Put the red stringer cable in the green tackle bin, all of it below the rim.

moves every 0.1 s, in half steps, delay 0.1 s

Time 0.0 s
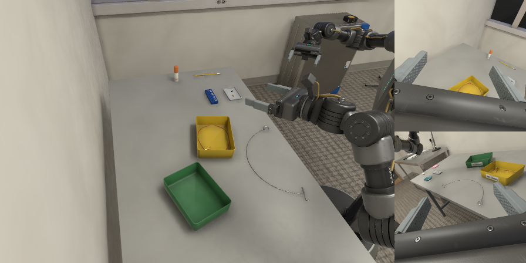C544 R628653531453517413413507548110e724651596 L548613410426517565567508574110e615643324

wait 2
L498504501502500499500
L495508503502500496500
L493514507503498493500e492506506
L491520508505498489500e488510511
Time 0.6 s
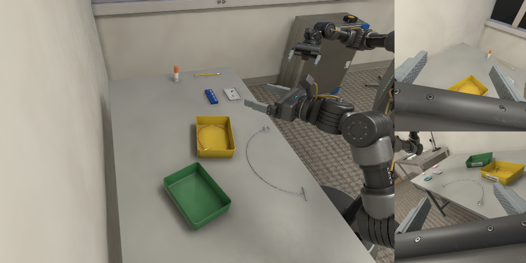C544 R628653530453517413413507548110e724651596 L547615411426518565566505575110e615644324

L489528512505498487500e490514510
L486534515507498485500e489514515
L485538520508498483500e486516515
L485544525508498480500e480516521
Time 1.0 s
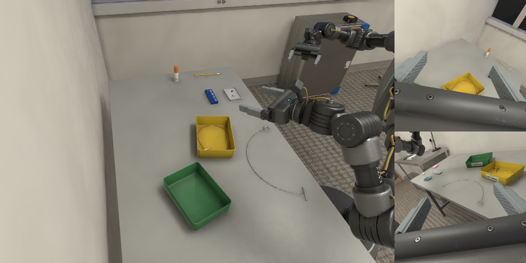C544 R628653530453517413413507548110e724651596 L545621413427522565566496575110e613646326

L484548530507498478500e477516523
L485552535507498478500e475518527
L487558541507498475500e473518531
L487560545506498474500e471516532
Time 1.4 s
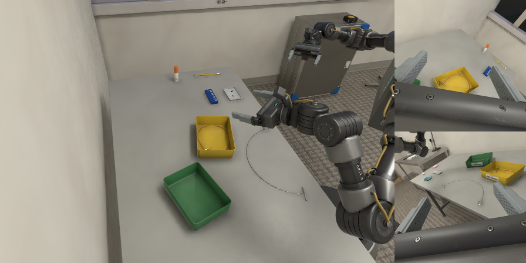C544 R628653530453517413413508549110e724651596 L541631420430530565563482576110e608649331

L491562550505500475500e469510536
L494564555502500474500e466512538
L497566560502498474500e462510543
L499564562497498475500
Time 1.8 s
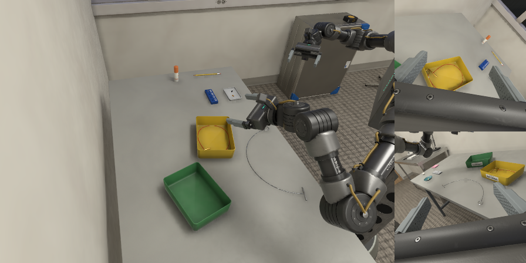C544 R628653530453517413413507549110e724651596 L539645431436541565557468576110e602652339

L503566561496500476500
L505562560494500477500e461498546
L507562560492498478500e461492546
L510558556490498482500e461486546
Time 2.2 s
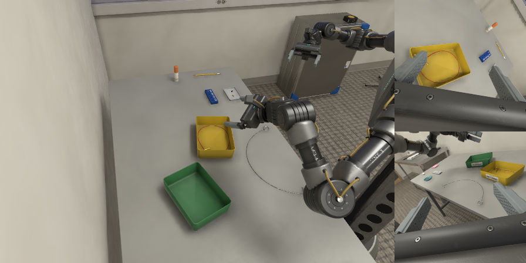C544 R628653530453517413413507549110e724652596 L540659444444553563550461577110e593653349

L510558554487498485500e461484549
L510554546485498489500e461480549
L508550540484496491500e462476548
L504548531483496492500e466472545
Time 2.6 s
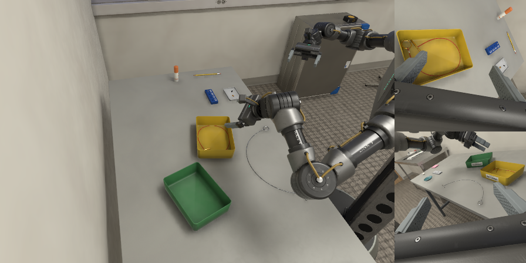C544 R628653531453517413413508548110e724652596 L542672456449566555544465583110e583649361

L501542523482496495500e468466546
L499536516482494498500e469468540
L494532509481494501500e473466538
L491526504481494504500e474464537
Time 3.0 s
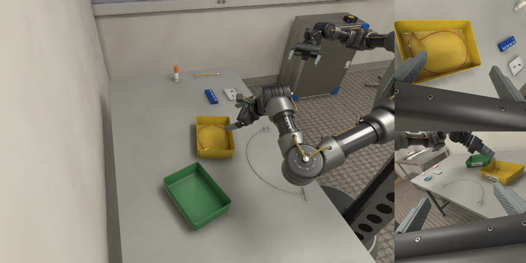C544 R628653530453517413413508548110e724652596 L541679460448572546540474588110e578644368

L487522499482494505500e478466532
L487518495485494506500e482468527
L484512491485494506500e483468524
L484508487486494507500e486470522
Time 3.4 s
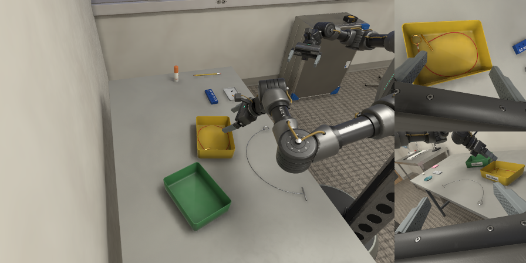C544 R628653531453517413413508548110e724651596 L538684459444575534537486592110e573637375

L484506487487494506500e488472518
L484504487490494507500e491476516
L485502489492496506500e494478512
L489500491493496505500e494486509
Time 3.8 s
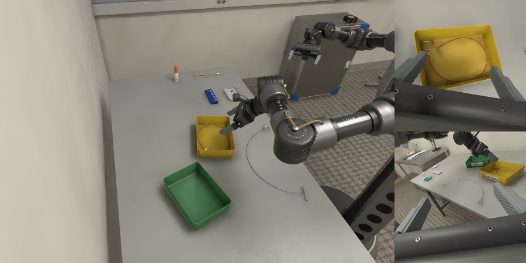C544 R628653531453517413413507548110e724651596 L535685457439575525534496594110e571631379

L493498493495498503500e497488509
L495500496497498502500e497492507
hold
hold
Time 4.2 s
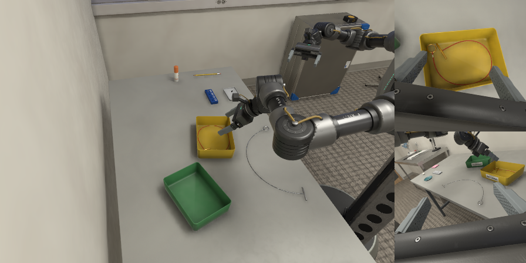C544 R628653531453517413413507548110e724652596 L533685456437574522532500595110e570628380

L502500499
hold
L500500500500500500460
L499502496498490494460e494486519
L500504490497478488460e487464541
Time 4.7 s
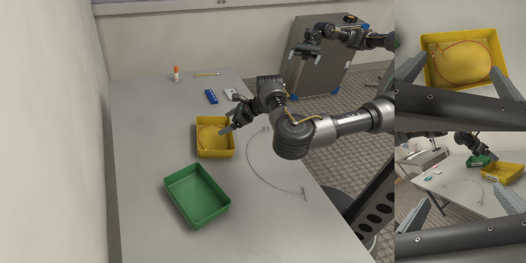C544 R628653530453517413413507548110e724651596 L533686455438576520530500595106e569627381

L501504487496470483460e485442552
L501506487495468482460e486432553
L500506486496466481460e488442547
L501508484499466481460e493456539
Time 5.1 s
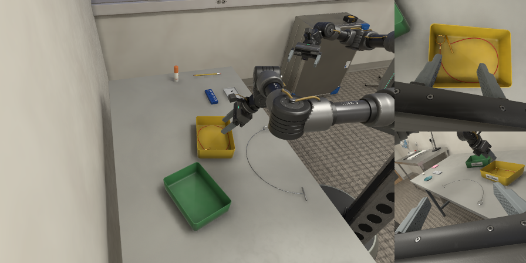C544 R628653531453517413413508548110e724652596 L533687453444582506511500599056e567618389

Re500496500 L503512486499468481472e498468533
Re500500500 L503514486499468481500e499474530
L504514488501468480500e499478527
L503514491504468481500e500478522
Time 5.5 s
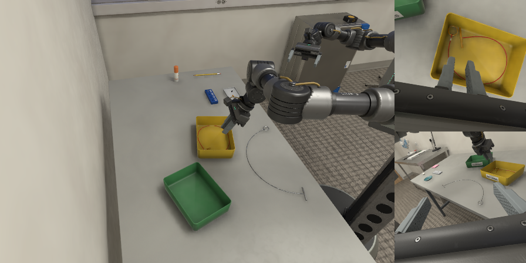C544 R628653531453517413413507548110e724651596 L534690450457590493484500599020e566610398

L502516489505468482500e501482519
L504518488505470482500e501488512
L502518489506470484500e500492507
L502520492508470483500e501488512
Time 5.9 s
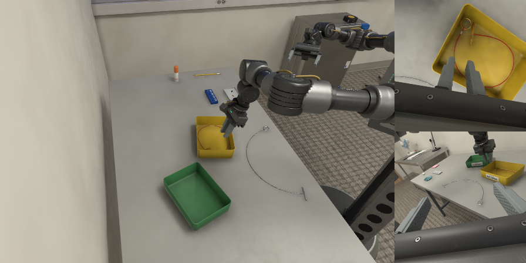C544 R628653531453517413413507549110e724652596 L534693448470595489464500593020e566607400

L504524492509470484500e501494504
L503522493509470484500e501496504
L502524492508472487500e500500500
L503530493508476487500e499510503
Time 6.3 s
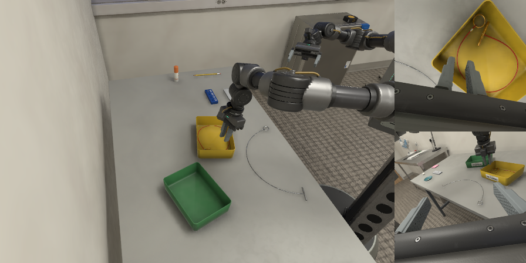C544 R628653531453517413413507548110e724652596 L535698446484598490442500582020e567606402

L502544496506484491500
L501560497
L499570498
L500568500
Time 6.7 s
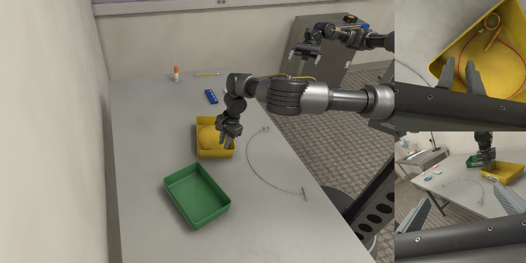C544 R628653530453517413413507548110e724652596 L535708445489599491437500577020e566610403

L500546500
L500518500
hold
hold
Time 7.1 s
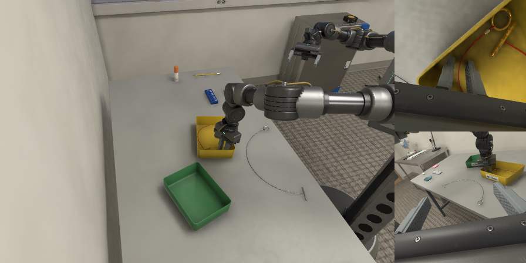C544 R628653531453517413413507548110e724652596 L535716445489599491437500578020e566617405

hold
L500500500
L500504500
L500508500
L500510500
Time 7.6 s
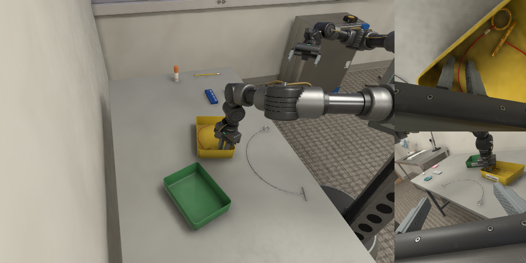C544 R628653531453517413413507548110e724652596 L535717445489599491437500578020e566617405

L500512500
L500512500
L500500500
hold
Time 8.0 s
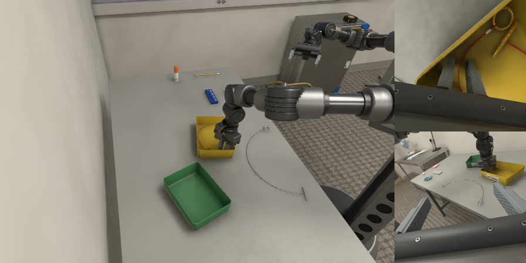C544 R628653530453517413413507548110e724652596 L535718445489599491437500578020e566618405

hold
hold
hold
hold
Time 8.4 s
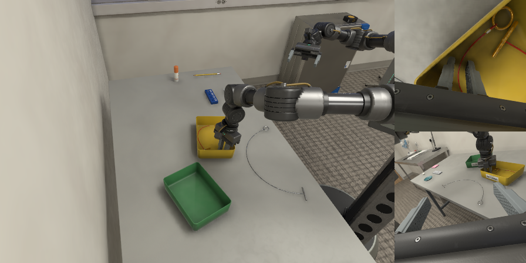C544 R628653531453517413413507548110e724652596 L535718445489599491437500578020e566618405

hold
L500502500500500500496
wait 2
L500502500500500500496
hold
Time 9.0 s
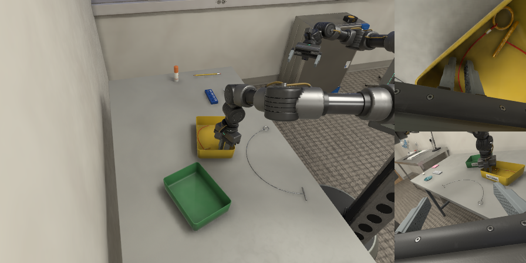C544 R628653531453517413413507548110e724652596 L535718445489599491437500578013e566618405

L500502500500500500497
hold
L499502498500500500497
hold
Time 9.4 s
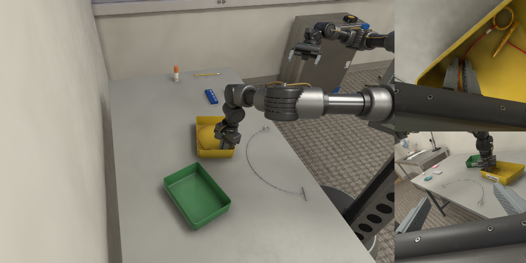C544 R628653531453517413413507548110e724652596 L535718445489599491437500578004e566618405

L499502498500500500497
hold
L500502500
hold
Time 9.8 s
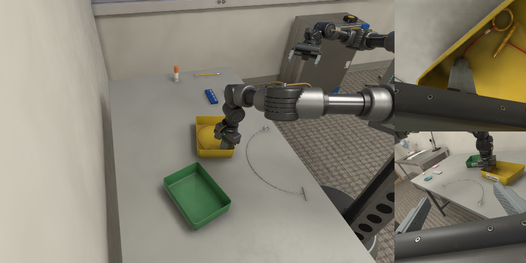C544 R628653531453517413413507548110e724652596 L535718445489599491437500578000e566618405

hold
hold
hold
L500464500
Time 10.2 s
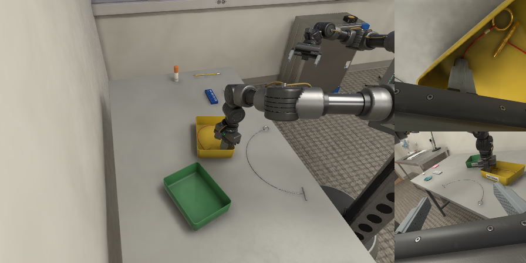C544 R628653531453517413413507548110e724652596 L535718445489599491437500578000e566618405

L500426500
L498404501499502503500
L496406501495504506500e502438496
L488406503490512514500e506422513
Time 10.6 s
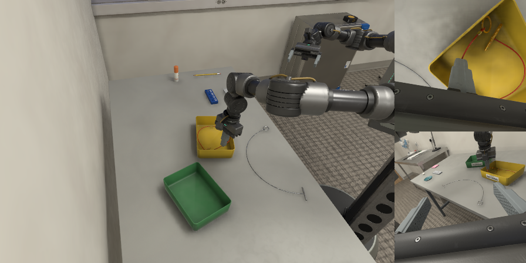C544 R628653530453517413413507548110e724652596 L534700445486599490438499579000e566607402

L479408505485520520500e510420522
L476408504483522524500e511432524
L475404505482524527500e514436520
L473400504484526526500e521420517
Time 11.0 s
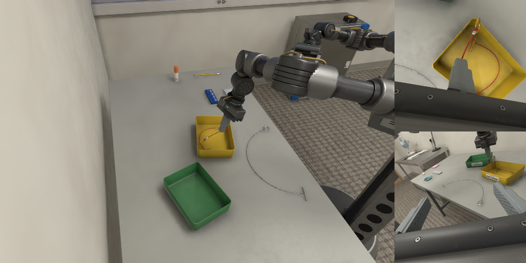C544 R628653531453517413413507548110e724652596 L530681446468593483451499587000e569592406

L473396504487526523500e525418507
L472392505490528524500e524426493
L472392505491528526500
L471390503491528526500
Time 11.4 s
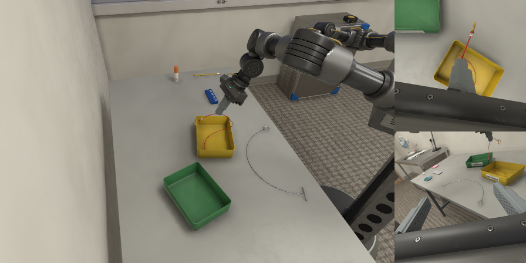C544 R628653531453517413413507548110e724652596 L525661447451586484468500595000e573579406

L472390505493528525500
L472390505495528525500
L472388505497530524500e527452455
L471386503498530526500
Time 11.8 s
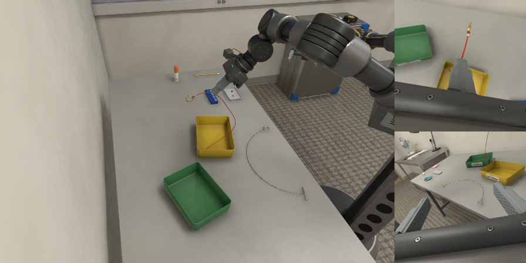C544 R628653531453517413413508548110e724652596 L518635448432573494491500600000e579566397

L469386504500528524500
L466390504500518517500
L462394502500508507500
L464394498e526464502
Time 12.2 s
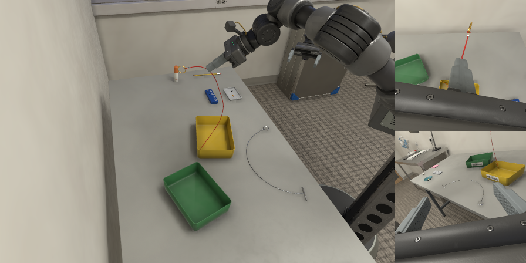C544 R628653530453517413413507548110e724652596 L512614449424565503504500600000e583561391

L469392490500502500500e528462505
L479390480498502501500e530462501
L488398469498504501500e527468494
L489436459e519484478
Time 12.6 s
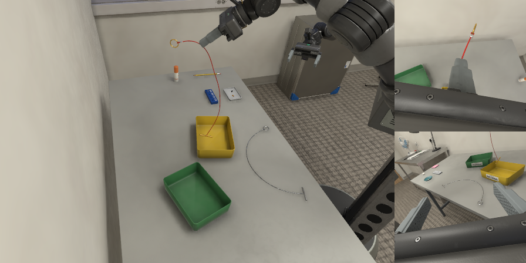C544 R628653531453517413413507548110e724652596 L506592446424564504506501600000e588553391

L487478453500504500500
L483504444500506500500
L480506436498506501500
L481506426498506501500
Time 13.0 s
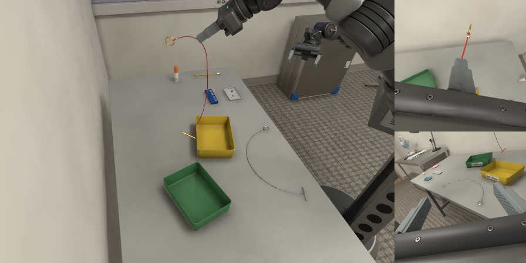C544 R628653531453517413413508548110e724652596 L503587435424564507510501599000e590552384

L482504420498508501500
L481502419498508501500
L477504421498508501500
L478504425498506501500e498536448
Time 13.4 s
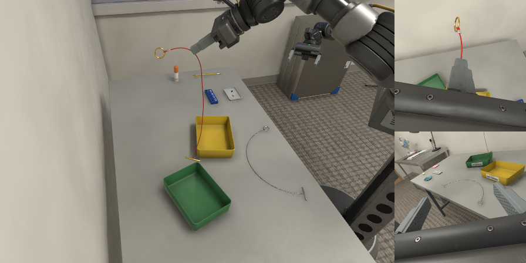C544 R628653530453517413413507548110e724652596 L499587419424564510516503599000e591557370

L482504432497506499500e496538455
L485504440497506499500e500528464
L487502449
L489500459500504500500
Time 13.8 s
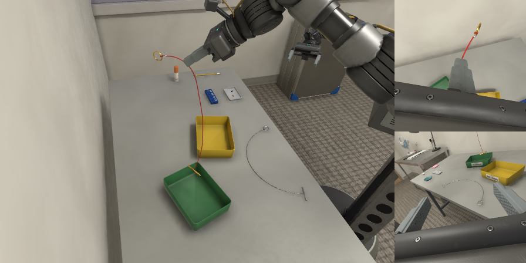C544 R628653530453517413413507548110e724651596 L495589405425564513520504598000e591564360

L492502467500504500500
L494502473
L495500482
L498500489498500501500
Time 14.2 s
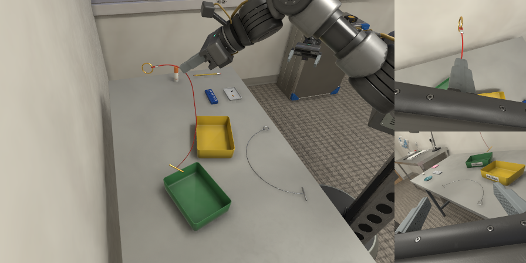C544 R628653530453517413413507548110e724652596 L493589398425564515522504597000e591567356

hold
hold
hold
hold
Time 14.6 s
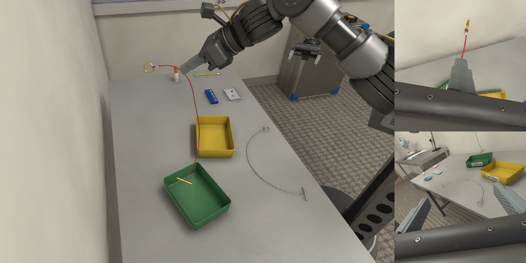C544 R628653531453517413413507548110e724652596 L493589397425564514522505597000e592567356

hold
L501536502502502499500e491530484
L500572500
L498592497
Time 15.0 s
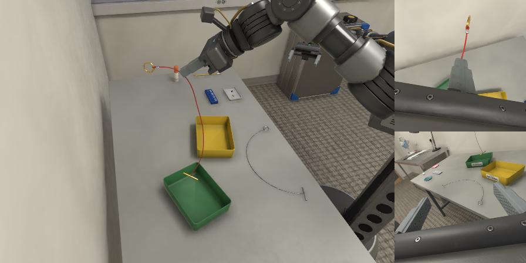C544 R628653531453517413413507548110e724652596 L493596398425564515523504597000e590573353

L499592498501500497500
L501592502501498497500
L503590508502494499500
L505590518502492499500
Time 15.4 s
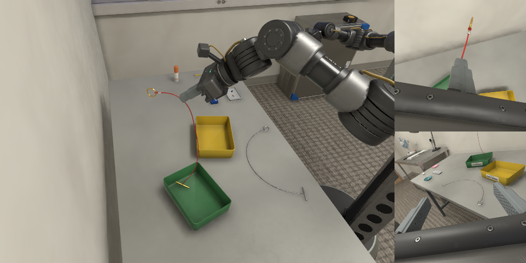C544 R628653530453517413413507548110e724652596 L493613397426565514522504598000e589580349

L503584529502490499500
L504582541503490498500
L506578547503490498500
L505578550503490498500
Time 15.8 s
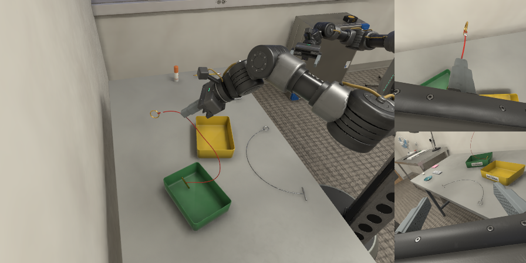C544 R628653530453517413413507549110e724652596 L494633405426566509513502599000e584587352

L504578548503490498500
L503582539503488498500
L500586529503488498500
L499590513503488498500
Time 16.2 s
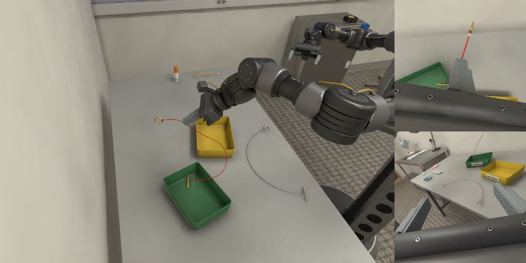C544 R628653531453517413413507549110e724652596 L494651414426567504505499600000e578592360

L501590497502488496500
L503588483501488494500
L507586475501488494500e491546501
L514586471503488493500
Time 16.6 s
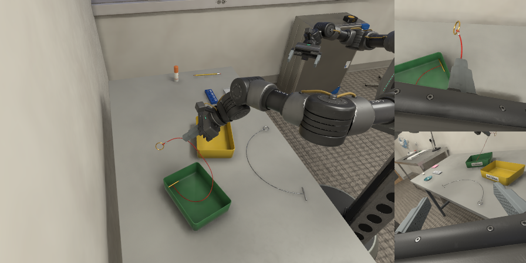C544 R628653531453517413413507549110e724652596 L495669412428570498496498600000e575600363

L523586467503488493500
L531582471503488493500
L536580475503490493500
L536578478503490491500
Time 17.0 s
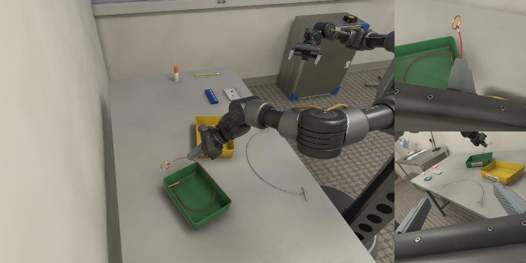C544 R628653530453517413413507548110e724652596 L501687406432573494487496599000e575608361

L531578481504490485500
L521574488506494474500e490516517
L511566495506498467500
L504560499504500463500
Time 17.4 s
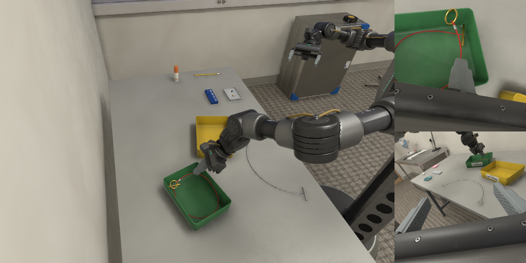C544 R628653530453517413413507549110e724651596 L505703403446584494482495598000e574612364

L504558499504500463500
L501548502506500469500
L500536500504500478500
L500520500501500487500
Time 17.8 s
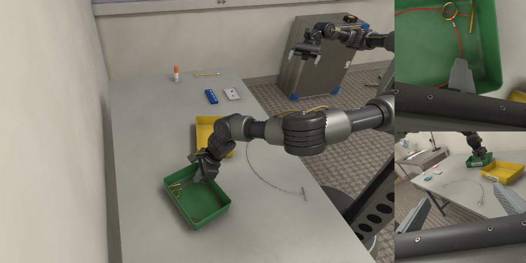C544 R628653531453517413413508549110e724651596 L505714403466594496481497598000e571616372

hold
hold
hold
hold
